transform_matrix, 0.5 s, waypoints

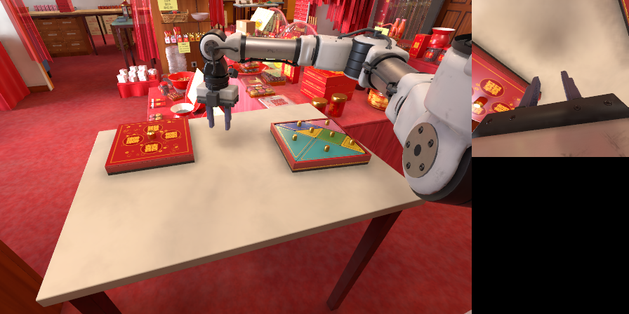R 738 175 92, -1 0 -100, -56 -83 1, 42. Base. Camera 123 294 441, 77 -21 -61, -27 -96 -1
matrix: 0.830 -0.557 -0.009 0.738 -0.557 -0.830 -0.005 0.175 -0.005 0.009 -1.000 0.092; gripper: 0.042
base: 0.000 0.000 0.000

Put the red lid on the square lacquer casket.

matrix: 0.846 -0.533 -0.002 0.808 -0.533 -0.846 -0.004 0.360 0.001 0.004 -1.000 0.093
